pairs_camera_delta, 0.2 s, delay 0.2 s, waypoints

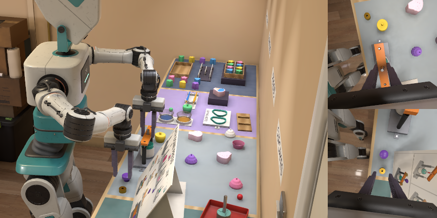R -157 248 1774, -3 91 42, 98 10 -15, 46. L -68 106 1991, -3 91 41, 98 10 -15, 32. Base. Camera 1049, 4 -91 -42

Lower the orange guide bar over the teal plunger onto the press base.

R: position x=+0 y=+0 z=+0 | L: position x=+0 y=+5 z=+2 rotation rx=+0.2 ry=+0.4 rz=+0.3 grip=-31 | base forward=+0 left=+0 turn_left=+0.0
